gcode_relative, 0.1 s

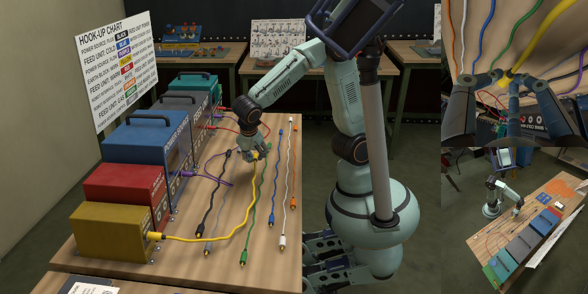R 335 65 73, 0 -41 -91, 100 8 -3, 10, tips 0 -29 146, 5 2 147, -4 1 147. Base. Camera 200 1225 719, 19 -87 -46, -98 -18 -5

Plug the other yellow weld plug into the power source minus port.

G91 G1 X7.0 Y12.0 Z7.3 A0.0 B-0.5 C4.0 S32.1
